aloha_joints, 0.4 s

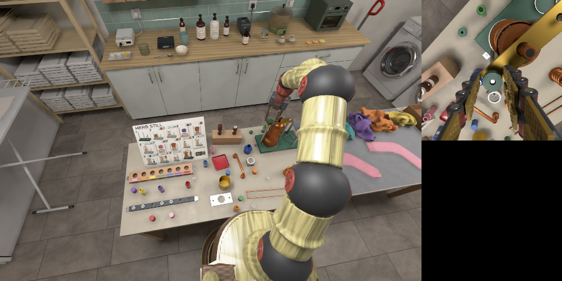R joints 16 34 27 70 0 49 -162, 691 -184 1089, 0 1 -100, -55 -83 0, 35. Torso joints 417. Base. Camera 51 187 1895, 53 -2 -85, -3 -100 0
[0.276, 0.587, 0.471, 1.221, 0.008, 0.863, -2.835, 0.27, 0.417, 0.000, 0.000, 0.000]

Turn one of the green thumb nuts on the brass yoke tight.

[0.276, 0.587, 0.471, 1.221, 0.008, 0.863, -2.834, 0.12, 0.417, 0.000, 0.000, 0.000]
